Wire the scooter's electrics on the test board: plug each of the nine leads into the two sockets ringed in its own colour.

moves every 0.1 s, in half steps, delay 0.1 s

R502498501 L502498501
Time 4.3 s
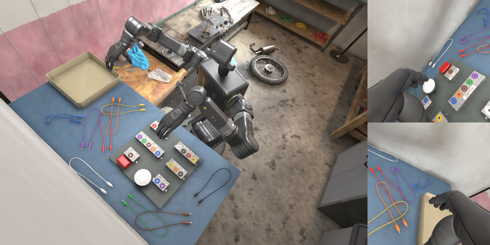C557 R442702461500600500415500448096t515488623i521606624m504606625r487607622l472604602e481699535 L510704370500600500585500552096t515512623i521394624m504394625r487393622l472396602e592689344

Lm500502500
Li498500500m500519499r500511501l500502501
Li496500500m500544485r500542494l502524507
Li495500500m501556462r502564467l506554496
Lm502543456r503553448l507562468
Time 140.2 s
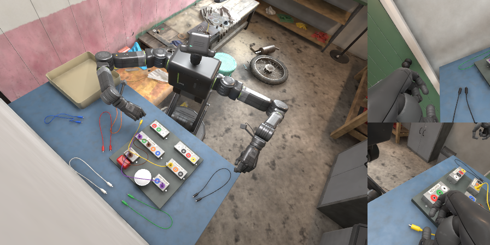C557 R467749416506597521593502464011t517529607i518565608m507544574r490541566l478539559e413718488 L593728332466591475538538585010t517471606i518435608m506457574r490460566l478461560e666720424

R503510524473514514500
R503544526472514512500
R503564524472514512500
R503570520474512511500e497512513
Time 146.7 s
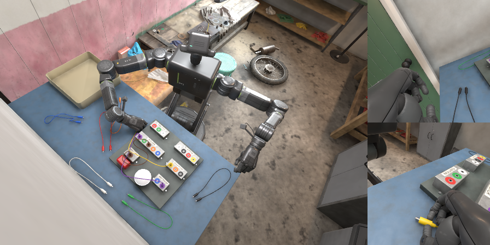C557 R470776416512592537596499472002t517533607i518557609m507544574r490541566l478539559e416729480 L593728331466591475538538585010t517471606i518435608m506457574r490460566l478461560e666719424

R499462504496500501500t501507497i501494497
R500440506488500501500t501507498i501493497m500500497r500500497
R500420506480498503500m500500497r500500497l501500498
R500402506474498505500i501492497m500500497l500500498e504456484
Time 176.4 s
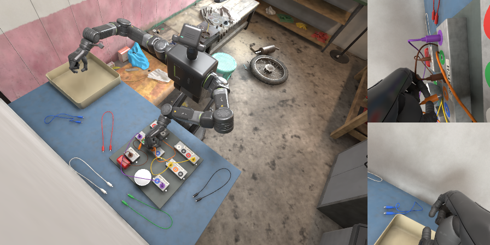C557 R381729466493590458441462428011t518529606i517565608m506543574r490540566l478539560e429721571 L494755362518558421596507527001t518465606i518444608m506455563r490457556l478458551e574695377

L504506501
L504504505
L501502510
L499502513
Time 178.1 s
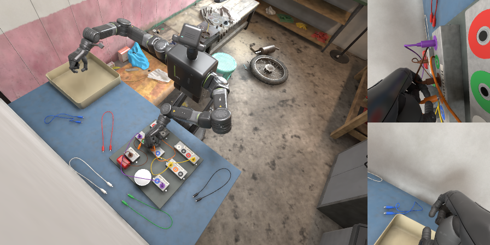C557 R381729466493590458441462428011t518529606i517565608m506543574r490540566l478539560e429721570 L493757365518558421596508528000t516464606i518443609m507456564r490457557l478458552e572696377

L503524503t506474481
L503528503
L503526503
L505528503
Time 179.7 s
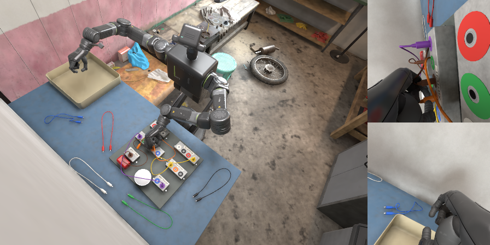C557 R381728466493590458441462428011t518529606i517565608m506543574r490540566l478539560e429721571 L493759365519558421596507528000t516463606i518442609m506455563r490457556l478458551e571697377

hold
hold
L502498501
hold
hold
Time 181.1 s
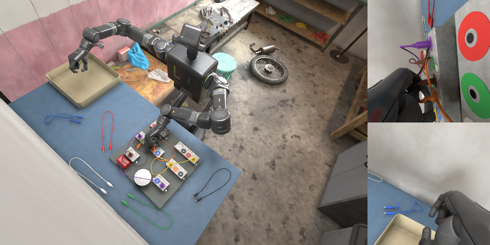C557 R381729466493590458441462428011t518529606i517565608m506543574r490540566l478539560e429721571 L493759365519558421596507528000t516463606i518442609m506455563r490457556l478458551e571697377

Lt501509502i499492499m500502509l500502505
Lt501510502i499491499m500500504r500501505l500501504
Lt500508501i499492500m500500502r500501503
Lt500502499m500499503r500500502l500500502
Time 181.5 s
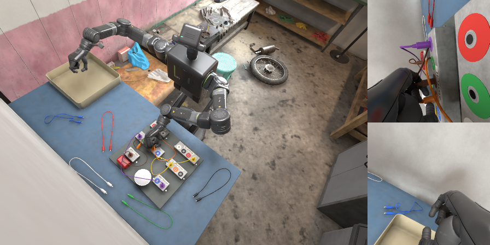C557 R381729466493590458441462428011t518529606i517565608m506543574r490540566l478539560e429721571 L493759365518558421596507528005t517468607i518438607m506457571r490459564l479461556e571697377

Li500499500
Li500502500l500500502
Lt500499500
L502490506501498502500
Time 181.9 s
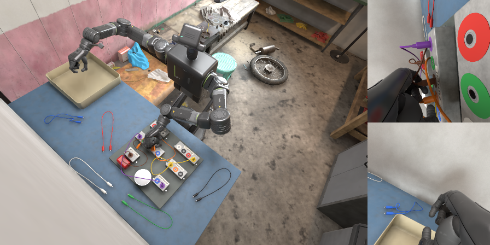C557 R381729466493590458441462428011t518529606i517565608m506543574r490540566l478539560e429721571 L493759365518558421596507528012t517472607i517433607m506456574r490460566l478461559e571697377

L498476515504494505500
L498466521510488512500
L497464519515480517500
L498464515516474520500
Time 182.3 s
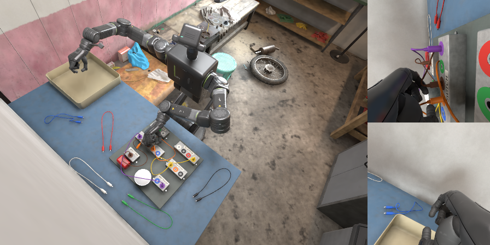C557 R381729466493590458441462428011t518529606i517565608m506543574r490540566l478539560e429721571 L493755368520563425593511534011t517471607i517434607m506456574r490460566l478461559e571696378

L499466511517474522500
L500466506517474522500e495488505
L501464504519474522500e499488504
L501462504518474520500
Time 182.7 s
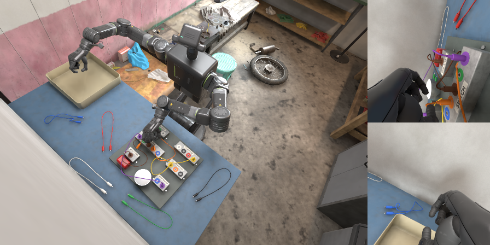C557 R381729466493590458441462428011t518529606i517565608m506543574r490540566l478539560e429721571 L492748371522575438582520553011t517471607i517434607m506456574r490460566l478461559e570695378

L504464501516474520500
L504466501516474520500
L502466501517476522500
L502470506517476522500
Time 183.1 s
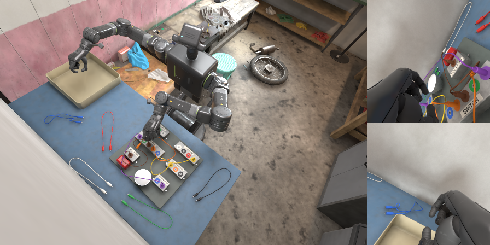C557 R381729466493590458441462428011t518529606i517565608m506543574r490540566l478539560e429721571 L492741372520585452567524570011t517471607i517434607m506456574r490460566l478461559e570693379

L503474510516474520500
L504480515518474520500
L503484520518474520500e494498502
L504488522517474522500e493494504
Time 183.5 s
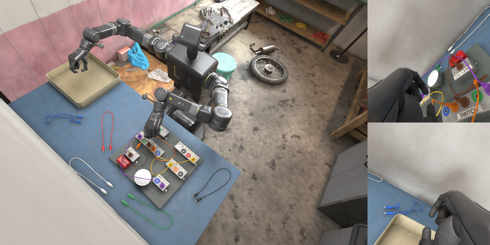C557 R381729466493590458441462428011t518529606i517565608m506543574r490540566l478539560e429721571 L492737375514593466549523584011t517471607i517434607m506456574r490460566l478461559e570693379

L503490526516476520500e495492504
L504494528516476520500e496482507
L504500530516474520500e494478510
L504502528519474522500e499476511
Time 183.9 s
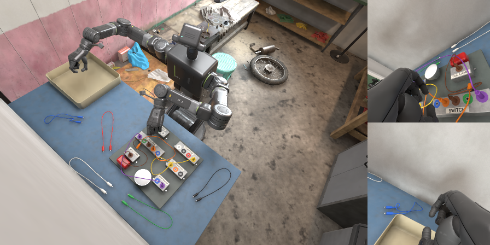C557 R381728466493590458441462428011t518529606i517565608m506543574r490540566l478539560e429721571 L491736381504598479529519594011t517471607i517434607m506456574r490460566l478461559e569691380

L503506526519476522500e502486506
L504508522517474522500
L505514517516474520500
L506516513516478519500
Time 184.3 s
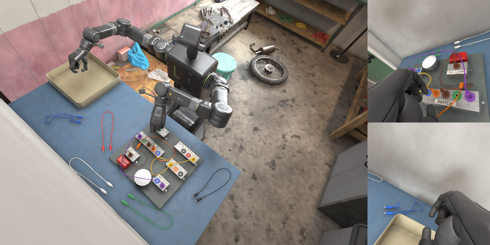C557 R381729466493590458441462428011t518529606i517565608m506543574r490540566l478539560e429721571 L491738387490599491508510599011t517471607i517434607m506456574r490460566l478461559e569689381

L505518509515482517500
L504516507512486513500
L504512505507490509500
L503508503503494503500
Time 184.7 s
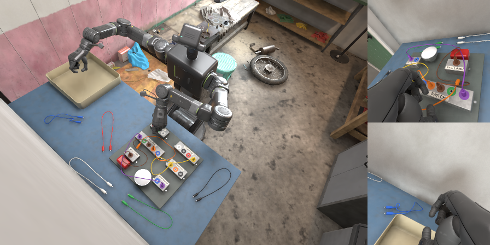C557 R381729466493590458441462428011t518529606i517565608m506543574r490540566l478539560e429721571 L491742389480598498494501600011t517471607i517434607m506456574r490460566l478461559e570693379

hold
hold
L504500499
L500516492
L495534483
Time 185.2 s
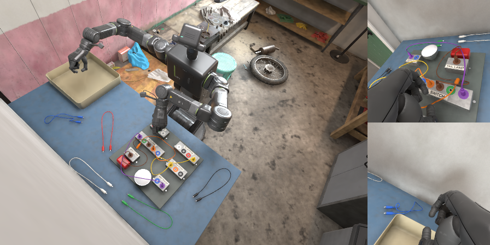C557 R381729466493590458441462428011t518529606i517565608m506543574r490540566l478539560e429721571 L491743389479598499493500600011t517471607i517434607m506456574r490460566l478461559e569694379

L494544477
L494546477
L496542487
L501538496e495514497
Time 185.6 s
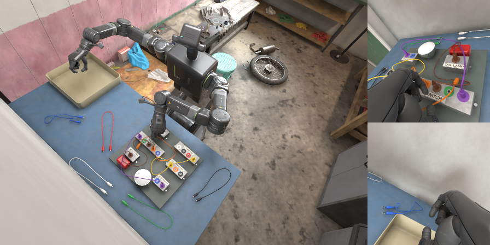C557 R381729466493590458441462428011t518529606i517565608m506543574r490540566l478539560e429721571 L489751385479598499493500600011t517471607i517434607m506456574r490460566l478461559e569699377

L502534501
L502526501
L502518501
L502512501
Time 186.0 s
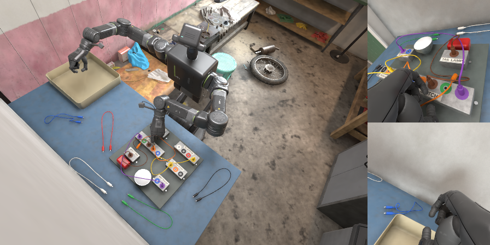C557 R381729466493590458441462428011t518529606i517565608m506543574r490540566l478539560e429721571 L489759384479598499493500600011t517471607i517434607m506456574r490460566l478461559e568702376

hold
L502500499
hold
hold
hold
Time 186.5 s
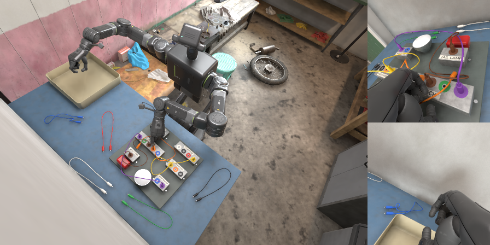C557 R381729466493590458441462428011t518529606i517565608m506543574r490540566l478539560e429721571 L489761384479598499493500600011t517471607i517434607m506456574r490460566l478461559e568703376

hold
Lt500497500i500504501
hold
Lt500497500i500505501
Lt500497500i501505500
Li501506500
Lt500498499i501506499
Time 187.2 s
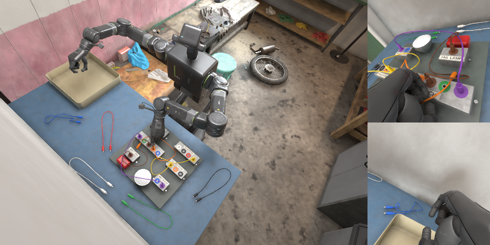C557 R381729466493590458441462428011t518529606i517565608m506543574r490540566l478539560e429721571 L489761384479598499493500600006t517468607i518438608m506456574r490460566l478461559e568703376

Lt500498500i500506500
Lt500497500i500505500
Lt500497500i501505499
Lt500497500i501505499
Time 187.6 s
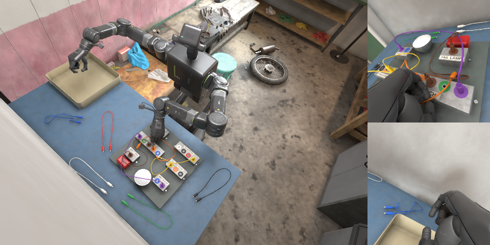C557 R381729466493590458441462428011t518529606i517565608m506543574r490540566l478539560e429721571 L489761384479598499493500600000t517465607i519446608m507456574r490460566l478461559e568703376

Lt500496499i501505498
Lt500496500
Lt500495499
Lt500498498
Lt501494496i502507495m500500498r500500498l501500499
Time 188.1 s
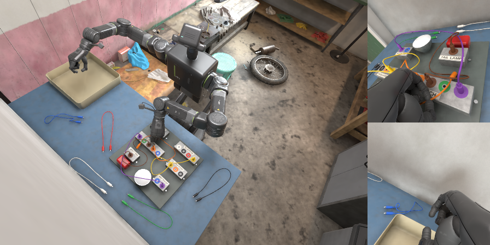C557 R381729466493590458441462428011t518529606i517565608m506543574r490540566l478539560e429721571 L489761384479598499493500600000t517462607i519449608m507456574r490460566l478461559e568703376

Lt501489493i502511492m500500497r500500497l501499497
Lt501488493i501512492
Li499509494m500500497r500500497
Lt502489495i501510494m500500497r500500497l500500498
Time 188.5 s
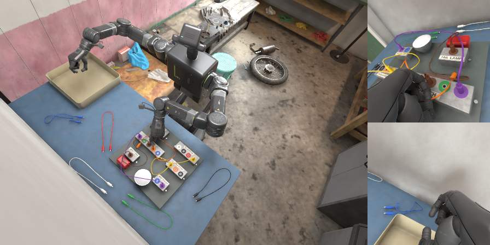C557 R381729466493590458441462428011t518529606i517565608m506543574r490540566l478539560e429721571 L489761384479598499493500600000t517460605i520452606m507456571r490459563l479460556e568703376

Lm500500497l500500498
Lt502489494m500500497r500500497l500499498
Li502510493m500500497l501499498
Lm500500497r500499497l500499498
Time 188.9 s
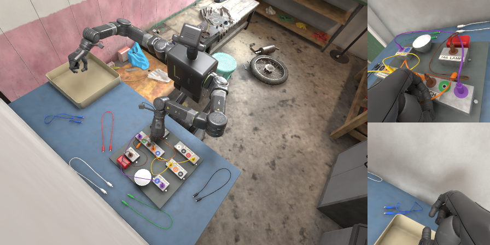C557 R381729466493590458441462428011t518529606i517565608m506543574r490540566l478539560e429721571 L489761384479598499493500600000t517460606i520452607m507456568r490460561l479460554e568703376

Lt502488494m500500497l500499498
L507496502m500500497r500499498
L513492503r500499498l500499498
L520486505m500499498
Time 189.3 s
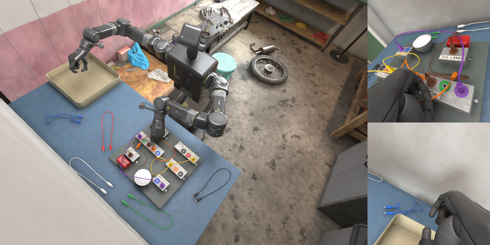C557 R381729466493590458441462428011t518529606i517565608m506543574r490540566l478539560e429721571 L489761384479598499493500600000t517460606i520452607m507456564r490459558l478458552e568703376

L529482508
L538474510r499499499
L543466513500504500500
L547454518500510500500
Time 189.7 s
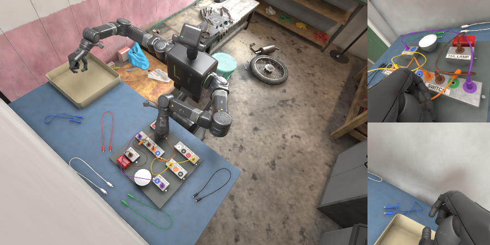C557 R381729466493590458441462428011t518529606i517565608m506543574r490540566l478539560e429721571 L495756386479598499493500600000t517460606i520452607m507455563r490458556l478458551e572701376

L546442524500514500500e551470504
L539430527500518500500e546460510
L523422531500522500500
L511426530500520500500
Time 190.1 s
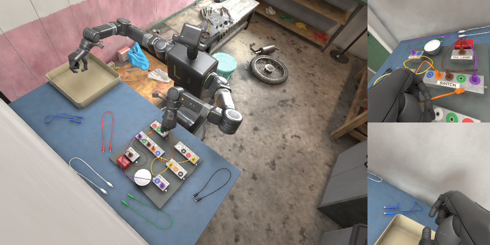C557 R381729466493590458441462428011t518529606i517565608m506543574r490540566l478539560e429721571 L504744392479598501504500600000t517460606i520452607m507455563r490457556l478458551e583695377

L501434527500516500500
L497450519500510500500
L497466513500506500500
L500480506
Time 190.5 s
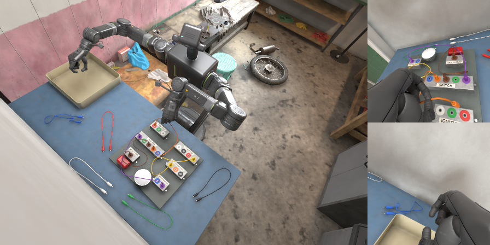C557 R381729466493590458441462428011t518529606i517565608m506543574r490540566l478539560e429721571 L503731397479598503515500599000t517460606i520452607m507455563r490457556l478458551e585690379

L503492503502502499500
hold
hold
L502498499
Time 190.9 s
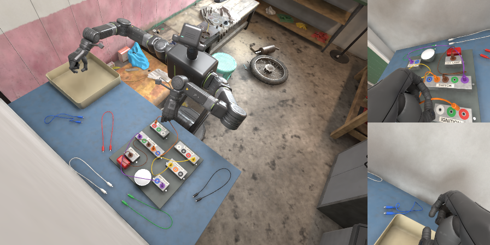C557 R381729466493590458441462428011t518529606i517565608m506543574r490540566l478539560e429721571 L503730397480598504516500599000t517460606i520452607m507455563r490457556l478458551e585689379

hold
L502498499
L501498498
hold
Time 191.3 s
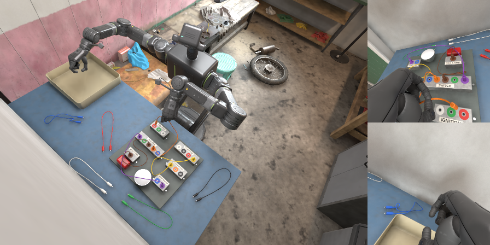C557 R381729466493590458441462428011t518529606i517565608m506543574r490540566l478539560e429721571 L503730397480598504516500599000t517460606i520452607m507455563r490457556l478458551e585689379

hold
hold
L502498501
hold
